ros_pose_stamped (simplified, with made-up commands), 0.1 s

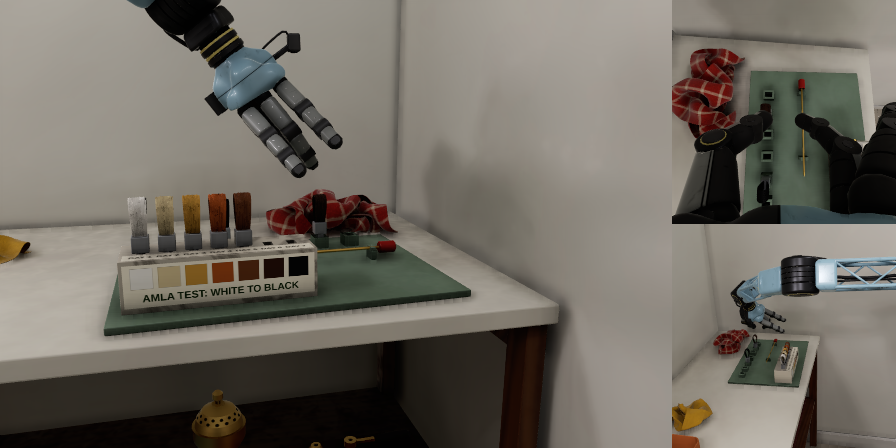R 715 -586 166, -17 -58 -80, -96 26 2, 30, tips 0 -28 176, 30 124 157, 0 26 178, -30 124 157. Camera -51 -203 246, 85 -49 -22, -50 -87 0
pose: {position: {x: 0.7155, y: -0.5858, z: 0.1663}, orientation: {x: 0.577, y: -0.753, z: 0.186, w: 0.256}}
gripper: {position: 0.0301}
thumb: {thumb_x: 0.0000, thumb_y: -0.0279, thumb_z: 0.1756}
index: {index_x: 0.0303, index_y: 0.1242, index_z: 0.1574}
middle: {middle_x: 0.0000, middle_y: 0.0255, middle_z: 0.1783}
ring: {ring_x: -0.0303, ring_y: 0.1244, ring_z: 0.1573}

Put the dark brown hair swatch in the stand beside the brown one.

pose: {position: {x: 0.7372, y: -0.6122, z: 0.1492}, orientation: {x: 0.578, y: -0.752, z: 0.193, w: 0.252}}
gripper: {position: 0.0302}
thumb: {thumb_x: 0.0000, thumb_y: -0.0284, thumb_z: 0.1760}
index: {index_x: 0.0303, index_y: 0.1240, index_z: 0.1576}
middle: {middle_x: 0.0000, middle_y: 0.0264, middle_z: 0.1778}
ring: {ring_x: -0.0303, ring_y: 0.1245, ring_z: 0.1575}
